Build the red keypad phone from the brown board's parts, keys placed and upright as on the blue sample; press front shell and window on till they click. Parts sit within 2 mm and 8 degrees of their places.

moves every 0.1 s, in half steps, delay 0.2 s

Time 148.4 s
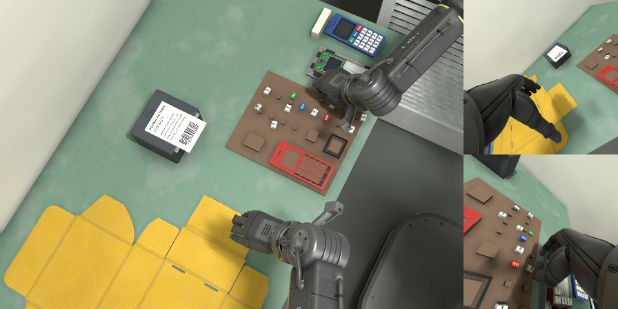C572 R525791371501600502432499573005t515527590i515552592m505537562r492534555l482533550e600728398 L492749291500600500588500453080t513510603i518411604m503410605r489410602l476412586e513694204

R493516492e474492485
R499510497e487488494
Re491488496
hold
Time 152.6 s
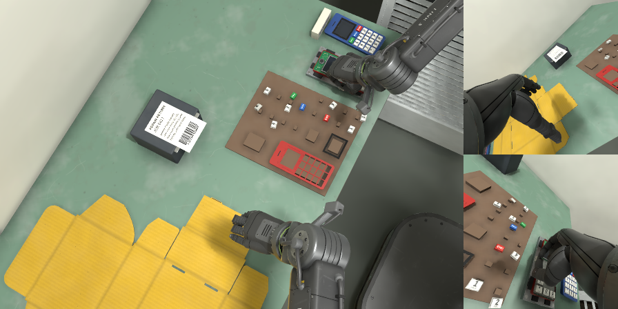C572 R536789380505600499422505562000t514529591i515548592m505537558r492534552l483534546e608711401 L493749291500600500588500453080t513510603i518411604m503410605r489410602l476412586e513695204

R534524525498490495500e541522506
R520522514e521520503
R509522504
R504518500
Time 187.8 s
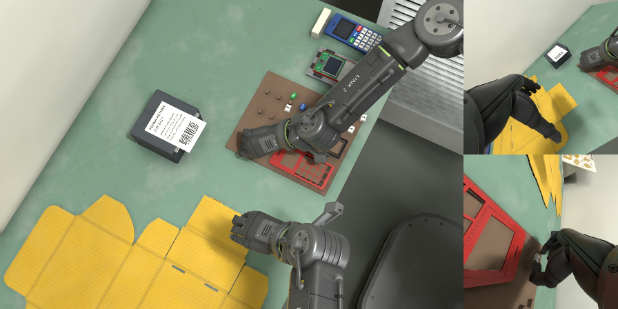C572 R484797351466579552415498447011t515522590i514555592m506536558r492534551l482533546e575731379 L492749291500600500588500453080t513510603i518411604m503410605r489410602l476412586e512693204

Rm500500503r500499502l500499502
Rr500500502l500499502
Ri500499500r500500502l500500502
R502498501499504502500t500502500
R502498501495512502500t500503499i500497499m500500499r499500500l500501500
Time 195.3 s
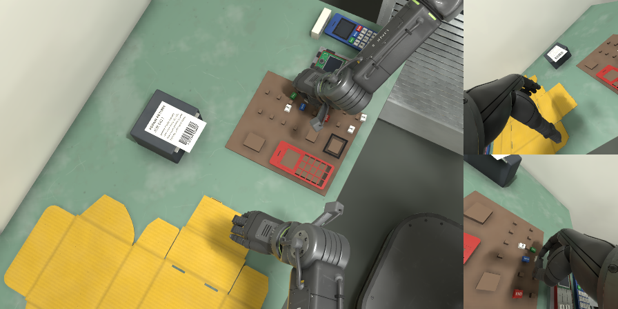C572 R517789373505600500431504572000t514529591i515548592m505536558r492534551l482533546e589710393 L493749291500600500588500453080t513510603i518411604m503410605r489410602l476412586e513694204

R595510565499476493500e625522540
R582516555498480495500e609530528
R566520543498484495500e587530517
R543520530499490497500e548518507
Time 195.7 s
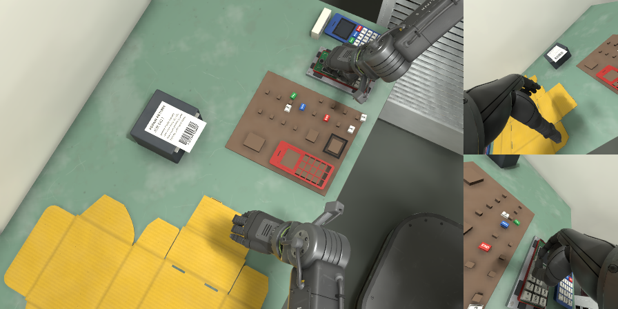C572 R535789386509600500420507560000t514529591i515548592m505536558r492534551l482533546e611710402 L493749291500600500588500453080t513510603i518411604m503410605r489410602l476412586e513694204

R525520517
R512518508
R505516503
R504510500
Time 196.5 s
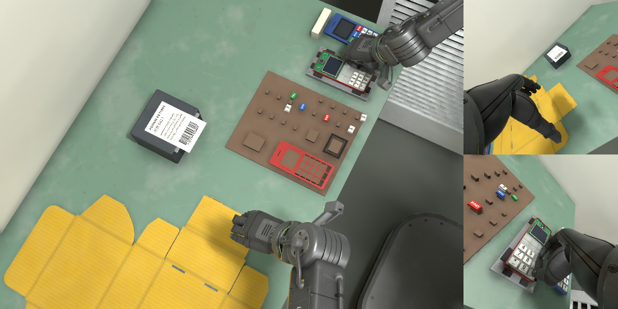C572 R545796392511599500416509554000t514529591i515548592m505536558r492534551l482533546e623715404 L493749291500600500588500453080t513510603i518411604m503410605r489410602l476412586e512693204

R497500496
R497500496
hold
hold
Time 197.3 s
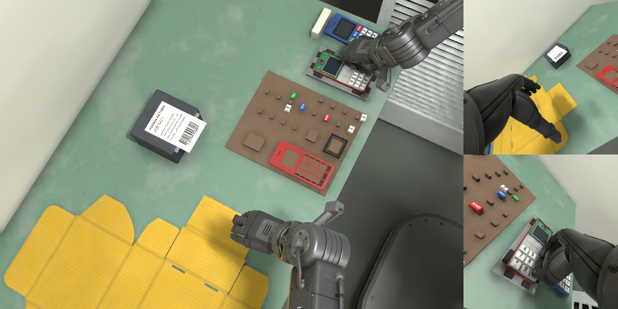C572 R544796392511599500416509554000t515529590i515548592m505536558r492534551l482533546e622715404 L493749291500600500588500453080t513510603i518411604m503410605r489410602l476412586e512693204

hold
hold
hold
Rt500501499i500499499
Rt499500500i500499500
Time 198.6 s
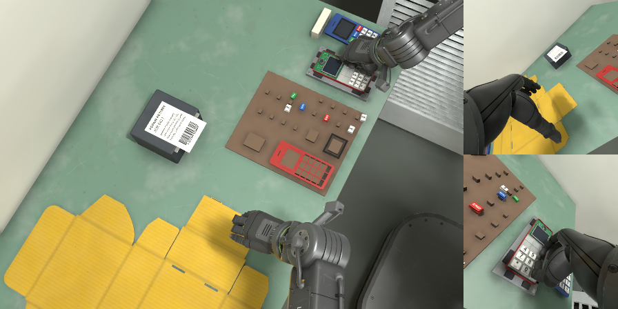C572 R544796392511599500416509554005t514527590i515552592m505536560r492534553l482533547e622715404 L493749291500600500588500453080t513510603i518411604m503410605r489410602l476412586e512693204

R501484498500496500500t500497500i500502499r500500502l500500501
R502484496500488500500l500500501
R503486493499476502500
R503488488498464504500
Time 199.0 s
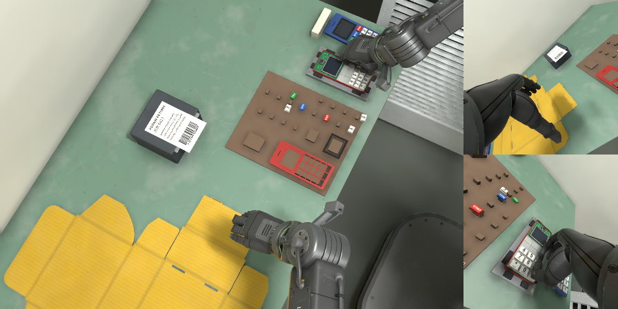C572 R544794391511599500415509553006t514526590i515553592m505536562r492534555l482533549e623715404 L493749291500600500588500453080t513510603i518411604m503410605r489410602l476412586e512693204

R504488482496458503500
R502488477496454503500e520502501
R501490474496454503500
R502492472496454503500
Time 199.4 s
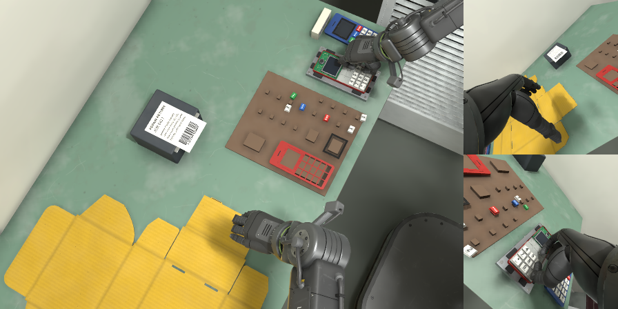C572 R544792389509600501406508533008t514524590i515554591m505536562r492534555l482533549e626714404 L493749291500600500588500453080t513510603i518411604m503410605r489410602l476412586e512693204

R503494470496454503500
R503496470496454503500
R503496470498452504500e506504501
R503496470496452503500
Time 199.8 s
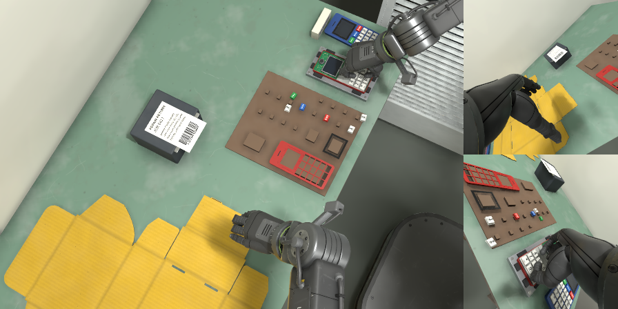C572 R544791384508600502400507505008t514524590i515554591m505536562r492534555l482533549e629714404 L493749291500600500588500453080t513510603i518411604m503410605r489410602l476412586e512693204

R503498470496454503500
R501498470496454503500
R501500470496454503500
R503502470496452503500
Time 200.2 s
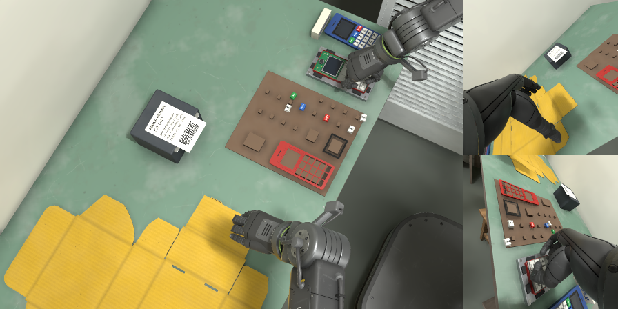C572 R544791379505600502403506476008t514524590i515554591m505536562r492534555l482533549e629714404 L493749291500600500588500453080t513510603i518411604m503410605r489410602l476412586e513694204

R503502470496452503500
R503502470498452504500
R503504470498454504500
R503506470496454503500
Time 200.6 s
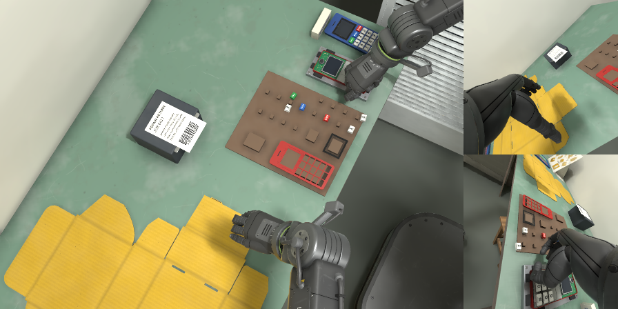C572 R544791374503600501414503449008t514524590i515554591m505536562r492534555l482533549e627714404 L493749291500600500588500453080t513510603i518411604m503410605r489410602l476412586e513694204

R503508470496454503500
R503508470496452503500e470514497
R504510473496452503500
R503510475496452503500
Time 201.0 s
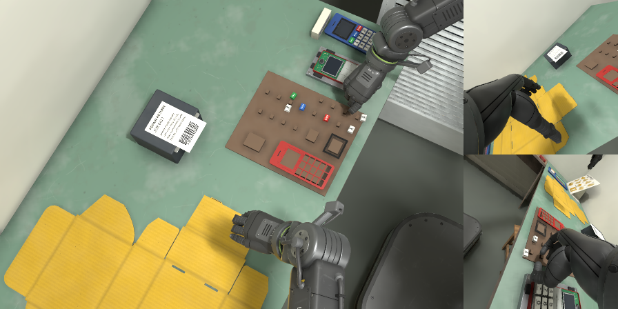C572 R545793369501600500432501427008t514524590i515554591m505536562r492534555l482533549e624717404 L493749291500600500588500453080t513510603i518411604m503410605r489410602l476412586e513694204

R502512481498458504500
R501510485499466502500
R501510489499476502500
R502512492
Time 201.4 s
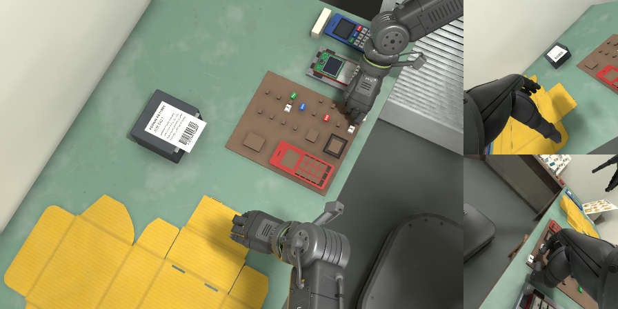C572 R545795365500600499455499411008t514524590i515554591m505536562r492534555l482533549e619720404 L493749291500600500588500453080t513510603i518411604m503410605r489410602l476412586e512693204

R503510495
hold
R503502499
hold
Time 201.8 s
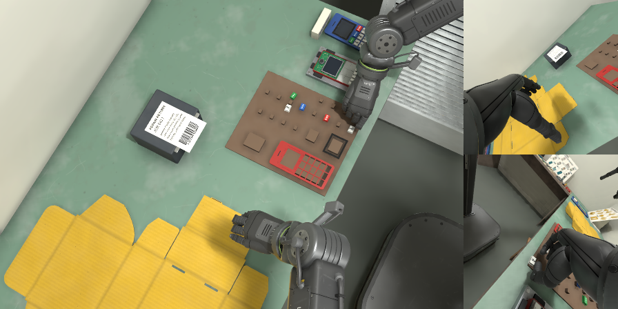C572 R545797364499600498462498407008t514524590i515554591m505536562r492534555l482533549e617722403 L493749291500600500588500453080t513510603i518411604m503410605r489410602l476412586e512693204

hold
R504506497
R506512496
R506516496
R505514498
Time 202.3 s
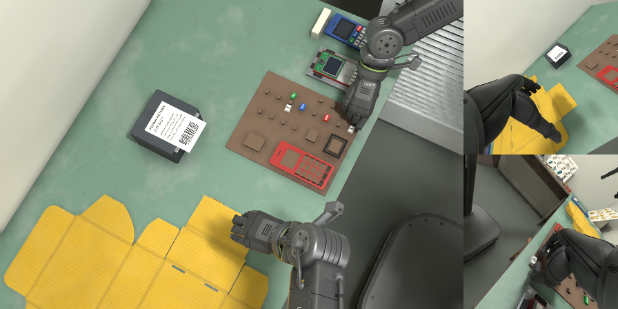C572 R545798364499600498462498407008t514524590i515554591m505536562r492534555l482533549e617722403 L493749291500600500588500453080t513510603i518411604m503410605r489410602l476412586e512693204

R503510499
hold
R501502498
hold
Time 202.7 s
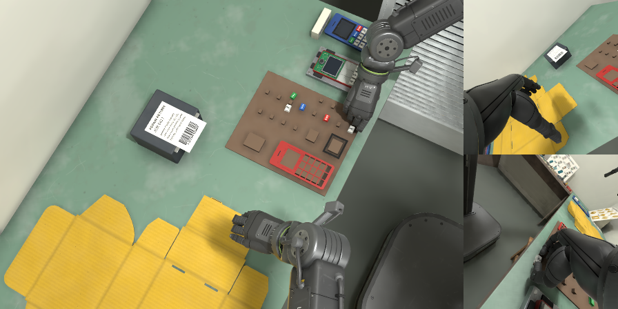C572 R546800364499600498462498408008t514524590i515554591m505536562r492534555l482533549e617723403 L493749291500600500588500453080t513510603i518411604m503410605r489410602l476412586e512693204

Rt500505500i500496500
hold
Ri500496500
Rt500500501
Rt500499499i500498499m500500499
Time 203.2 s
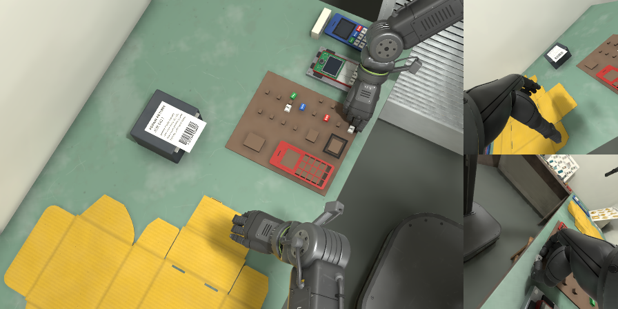C572 R546800364499600498462498408004t514528590i515551591m505536562r492534555l482533549e616724403 L493749291500600500588500453080t513510603i518411604m503410605r489410602l476412586e512693204

Rt500500499m500500498r500500498l500500499
R503496499t501502499i501497499m500500497l500500498
R503492499r500500498
R503484499m500500498r500500498l500500498
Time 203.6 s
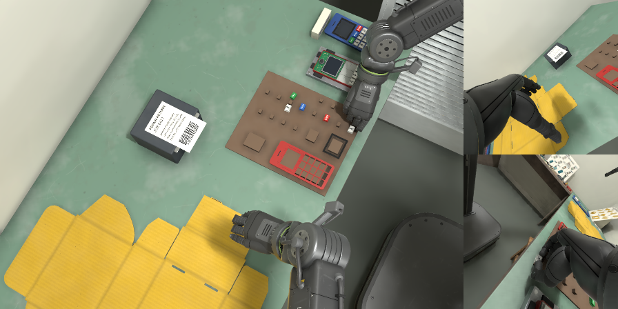C572 R546800364499600498462498408004t514527590i515550591m505536561r492534555l482533549e616724403 L493749291500600500588500453080t513510603i518411604m503410605r489410602l476412586e512693204

R501476498t500503499m500501498r500500498
R501476498
hold
hold
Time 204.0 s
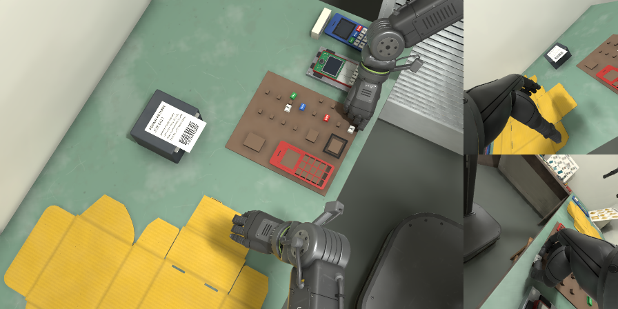C572 R546798364499600498462498408004t515527591i516550592m506536558r492534552l482533547e617723403 L493749291500600500588500453080t513510603i518411604m503410605r489410602l476412586e512693204

hold
hold
R501488503e497488501
R500478509497504501500
R494466526496506503500
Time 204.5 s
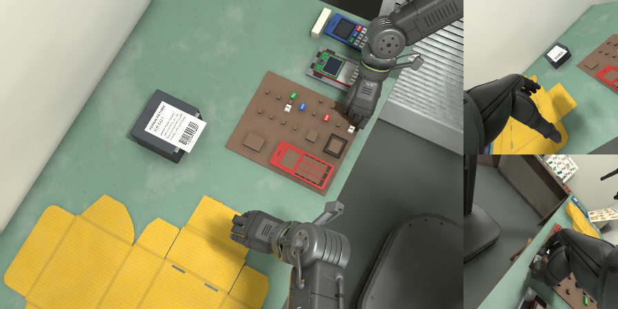C572 R546796364499600498462498408004t515527591i516550592m505537558r492534551l482533547e617722403 L493749291500600500588500453080t513510603i518411604m503410605r489410602l476412586e512693204

R490464544496508503500
R485468564496510503500
R481476577495512502500
R477490584494510504500
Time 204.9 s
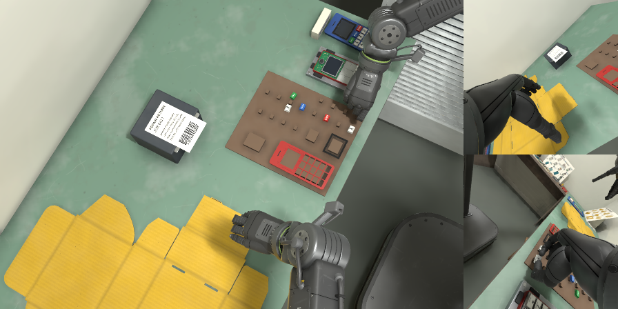C572 R545792368498600497459496409004t515527591i516550592m505537558r492534551l482533547e619720404 L493749291500600500588500453080t513510603i518411604m503410605r489410602l476412586e513694204

R477500584496510505500
R482512569496508503500
R488518552499508502500
R493524532
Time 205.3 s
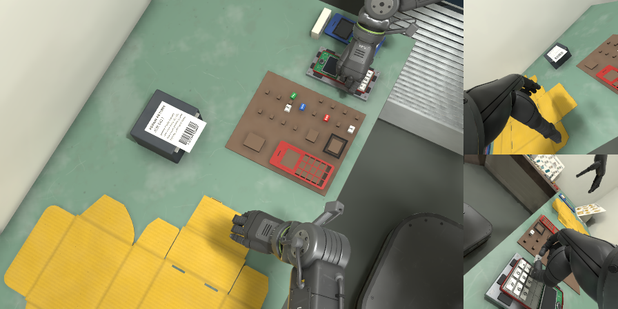C572 R541789382496600493454492412004t515527591i516550592m505537558r492534551l482533547e620721404 L493749291500600500588500453080t513510603i518411604m503410605r489410602l476412586e513694204

R498524519
R499520506e488506497
R500516500e486502498
R501512498
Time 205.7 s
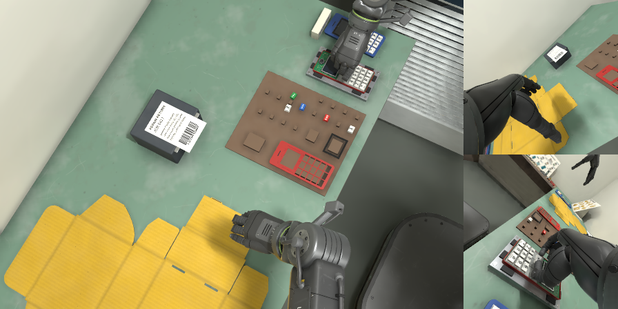C572 R539793390495600492451491413004t515527591i516550592m505537558r492534551l482533547e618724403 L493749291500600500588500453080t513510603i518411604m503410605r489410602l476412586e513694204

hold
hold
R501500498
hold
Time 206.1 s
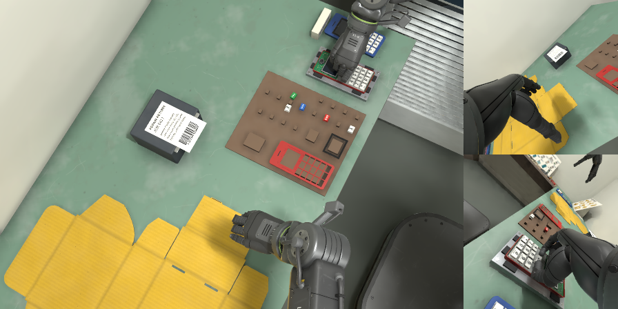C572 R539796390495600493451491413004t515527591i516550592m505537558r492534551l482533547e617724403 L493749291500600500588500453080t513510603i518411604m503410605r489410602l476412586e512693204

hold
hold
R502500496
R503500495
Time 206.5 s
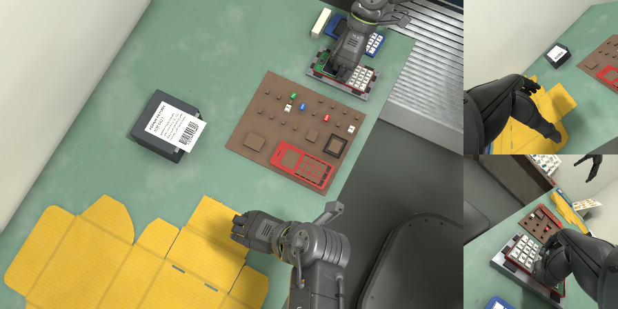C572 R539796390495600493451491413004t515527591i516550592m505537558r492534551l482533547e616724403 L493749291500600500588500453080t513510603i518411604m503410605r489410602l476412586e512693204

hold
R504500497
R504498500
R504498500
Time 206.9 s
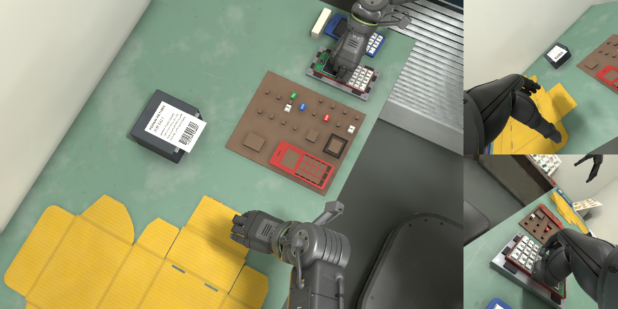C572 R539796389495600493451491413004t514527590i516550592m505537558r492534551l482533547e617724403 L493749291500600500588500453080t513510603i518411604m503410605r489410602l476412586e512693204

Rt501502499i500498499
Rt500501500i500499500
Rt500499500i500501500
Rt500498500i500502500
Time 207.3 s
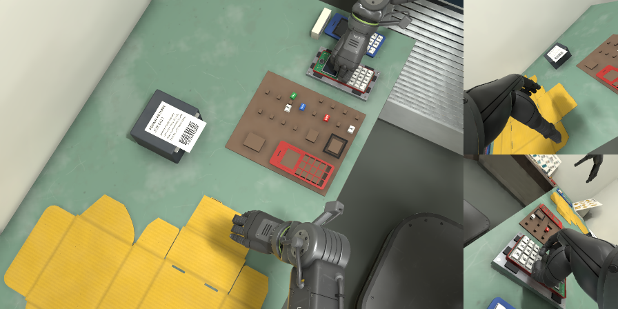C572 R539796389495600493451491413004t515527591i516550592m505537558r492534551l482533547e617724403 L493749291500600500588500453080t513510603i518411604m503410605r489410602l476412586e512693204

Rt500497500i500503500
Rt500498500i500503500m500500502r500500502l500500501
Ri499502500m500500503
Rm500500504l501499502
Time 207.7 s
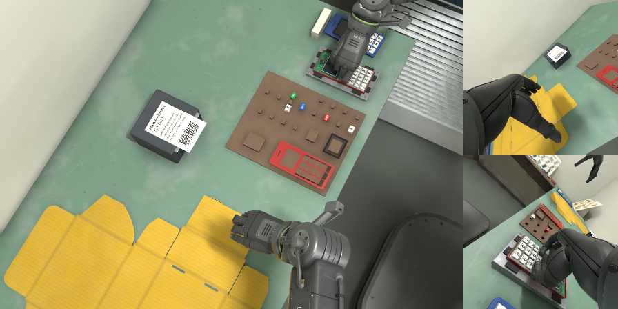C572 R539796389495600493451491413008t515525590i515552592m505537558r492534551l482533547e617724403 L493749291500600500588500453080t513510603i518411604m503410605r489410602l476412586e512693204

Rr500500502l501499502
R503492499l500500501
R503486499t500502500i500498500m500500501r500500502l500500502
R501484498500508500500t500503499i500497499m500499500r499500500l500501500
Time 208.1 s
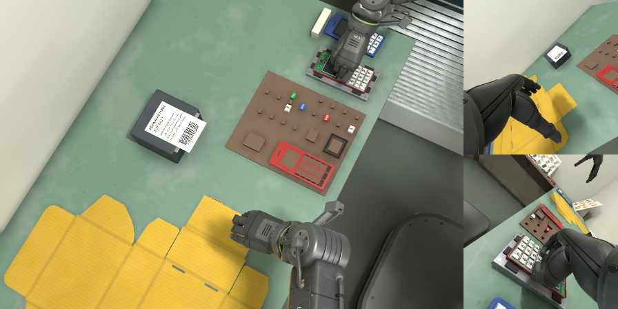C572 R539796389495600493451491413009t515525590i515554592m506537562r492534554l482532549e617724403 L493749291500600500588500453080t513510603i518411604m503410605r489410602l476412586e512693204

R501484494500516500500t500502500i500498500m500500501r500500501l500500501
R502486487500528500500t500501499i500498499m499500500
R501486483501536498500t500501499i500498499m500500498r500500498l500500499
R502486477501540498500t500499500i500499500m499500500r499500500l501500500
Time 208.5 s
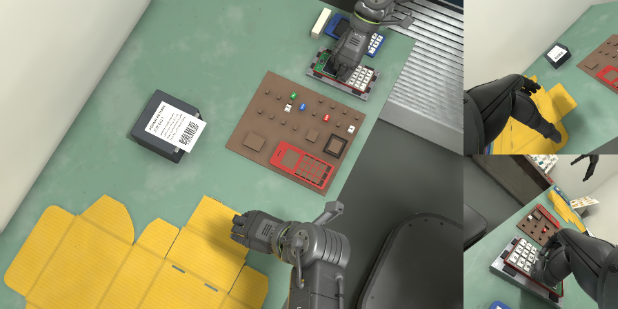C572 R539794389495600493446492417005t515527590i515552592m506537562r492534555l482533550e619723403 L493749291500600500588500453080t513510603i518411604m503410605r489410602l476412586e512693204

R503488470499542497500t500501500i500498499m500500499r500500499l500500499
R500488467498544499500t500500501i500501501m500500502r500500501l500500501e521476503
R501492465500544500500m500500501e512468503
R501492465501544498500r500500501e508466502
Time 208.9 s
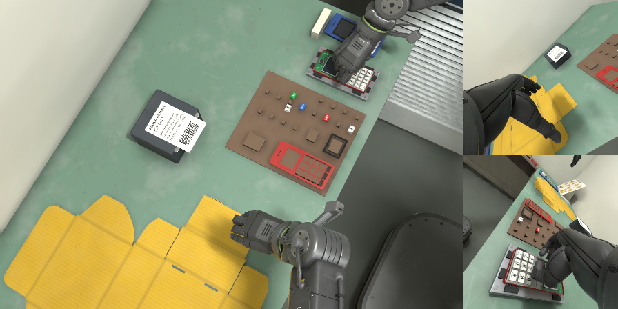C572 R539792385495600495427493433004t515527590i515550591m505536561r491534555l482533549e624721404 L493749291500600500588500453080t513510603i518411604m503410605r489410602l476412586e512693204

R502494463501544498500e500472500
R502494463499544497500e494470499
R502496463498542499500
R502496463498542499500
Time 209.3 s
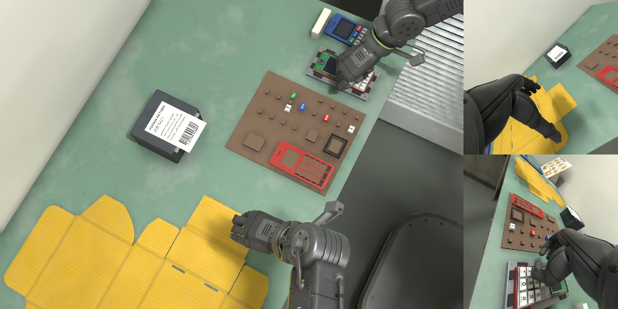C572 R539791379495600497411494455005t515527590i515552592m505536562r492534555l482533550e626715404 L493749291500600500588500453080t513510603i518411604m503410605r489410602l476412586e512694204

R500496462499542497500
R499498464501544498500
R500498467501544498500
R500498467500544500500
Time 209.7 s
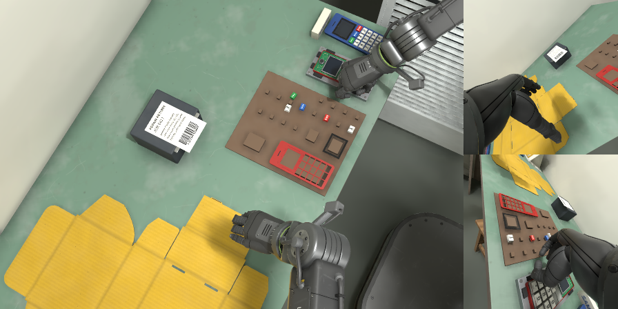C572 R539790374496600498403495476005t515527590i515552592m505536562r492534555l482533550e626713404 L493749291500600500588500453080t513510603i518411604m503410605r489410602l476412586e512693204

R500500467500544500500
R499502464500544500500e465524494
R499504464501544498500e456518495
R499504464501544498500e447520490
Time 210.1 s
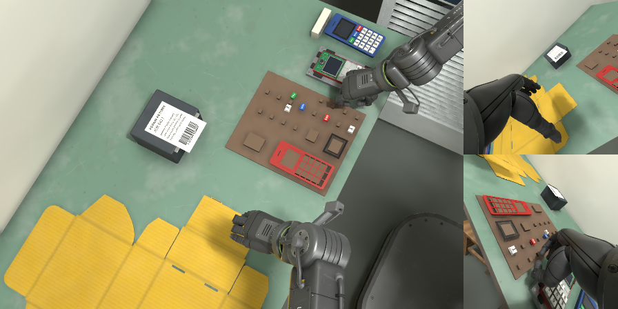C572 R539790367496600499400497506005t515527590i515552592m505536562r492534555l482533550e624719404 L493749291500600500588500453080t513510603i518411604m503410605r489410602l476412586e512693204

R500506467501544498500e447520490
R501506470501544498500
R502510472501542498500
R501510479501536498500
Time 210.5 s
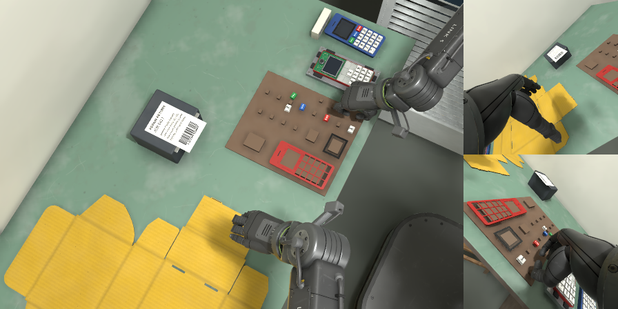C572 R539791361497600500406498533005t515527590i515552592m505536562r492534555l482533550e616722403 L493749291500600500588500453080t513510603i518411604m503410605r489410602l476412586e512693204

R501512483501528498500
R501512489
R502512492
R502508496
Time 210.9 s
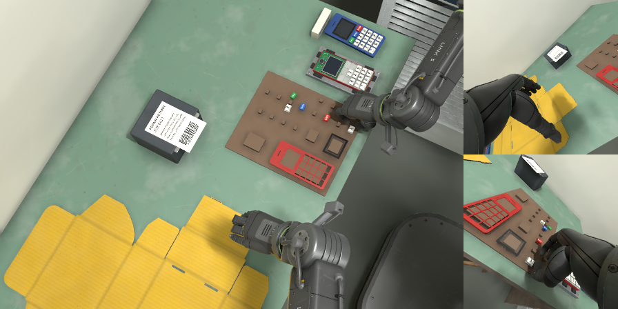C572 R539794358499600500415499552005t515527590i515552592m505536562r492534555l482533550e608726401 L493749291500600500588500453080t513510603i518411604m503410605r489410602l476412586e512693204

hold
R501502498
hold
hold
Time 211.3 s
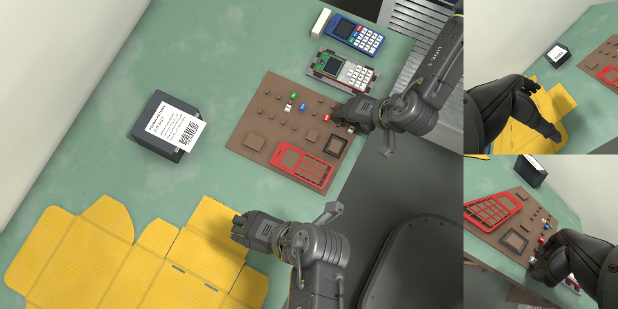C572 R539795357499600501415499553005t515527590i515552592m505536562r492534555l482533550e606728400 L493749291500600500588500453080t513510603i518411604m503410605r489410602l476412586e512693204

hold
R502506496
R498512495
R498516495
R499514497
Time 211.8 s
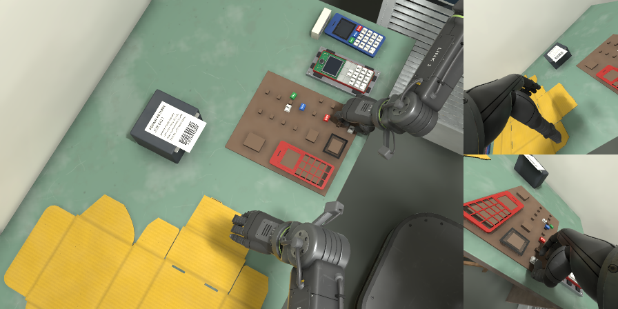C572 R539795357499600501415499553005t515527590i515552592m505536562r492534555l482533550e606728400 L493749291500600500588500453080t513510603i518411604m503410605r489410602l476412586e512693204

hold
R503504499
R503502499
hold
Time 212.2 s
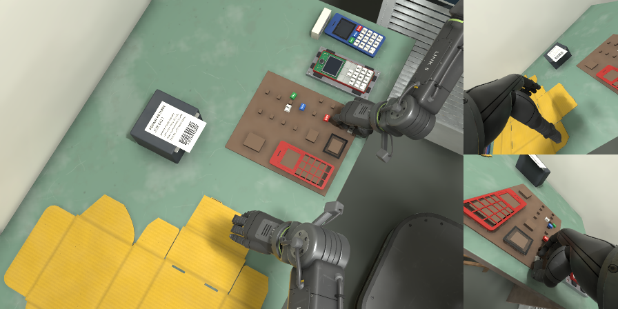C572 R538798356499600501415499553005t515527590i515552592m505536562r492534555l482533550e605730399 L493749291500600500588500453080t513510603i518411604m503410605r489410602l476412586e512693204

hold
R502498501500502500500t500503500i500497500
Rt500505500i500495500
Ri501495500
Rt500504500i501494500
